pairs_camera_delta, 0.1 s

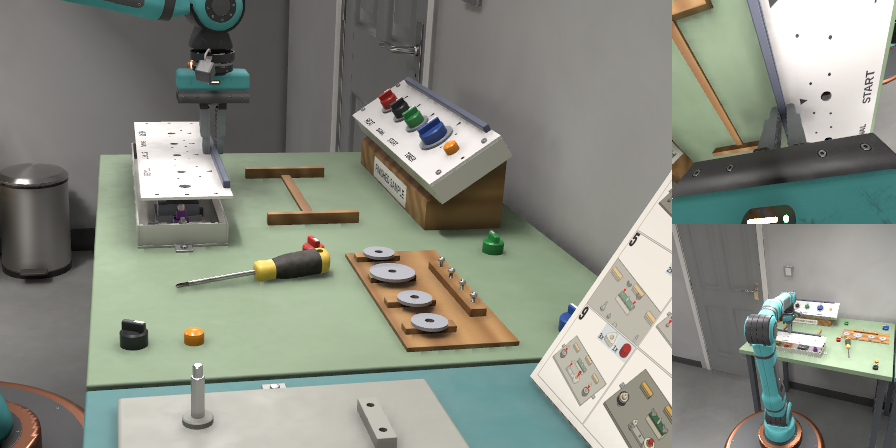R -197 -125 1523, -4 95 31, -98 3 -22, 10. Base. Camera 448, 4 -95 -31

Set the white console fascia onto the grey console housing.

position x=-6 y=+6 z=+0 rotation rx=-0.1 ry=-0.1 rz=+0.4 grip=-10 | base forward=+0 left=+0 turn_left=+0.0
